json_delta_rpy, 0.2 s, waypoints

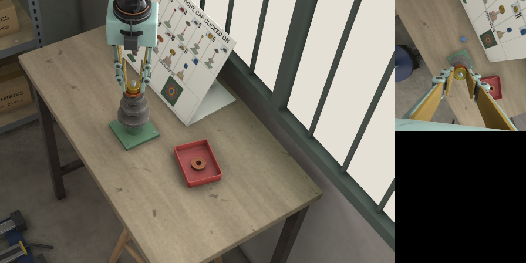R 833 -260 210, 0 0 -100, 84 -54 0, 35. Camera 309 -1225 1379, 39 49 -78, 84 -54 7

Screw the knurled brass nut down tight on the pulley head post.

{"arm": {"position": {"x": 0.0, "y": -0.1, "z": 0.0}, "rotation": {"roll": 0.0, "pitch": -0.1, "yaw": 15.5}, "grip": 0.15}}
